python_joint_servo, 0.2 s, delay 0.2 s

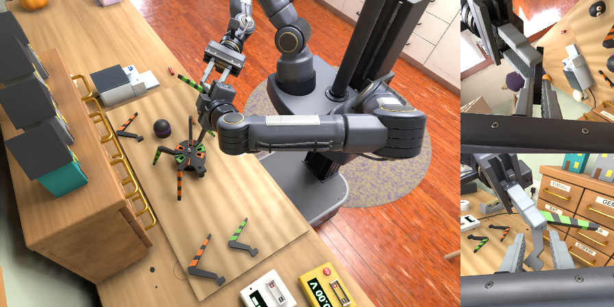R joints 57 28 85 131 -166 25 -73, 493 -48 285, 80 57 -17, 59 -76 26, 32. L joints 18 47 50 75 20 66 -28, 520 -25 293, -20 -93 -30, 55 15 -82, 9. Torso joints 513. Base. Camera 769 497 821, -31 -49 -82, -85 53 0
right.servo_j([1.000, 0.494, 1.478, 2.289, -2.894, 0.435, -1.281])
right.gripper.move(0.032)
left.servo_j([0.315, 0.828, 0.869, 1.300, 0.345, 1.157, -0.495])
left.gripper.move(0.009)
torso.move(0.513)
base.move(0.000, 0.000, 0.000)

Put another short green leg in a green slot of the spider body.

right.servo_j([1.317, 0.445, 1.762, 2.279, -2.686, 0.207, -1.367])
left.servo_j([0.317, 0.829, 0.869, 1.301, 0.345, 1.156, -0.497])
left.gripper.move(0.000)
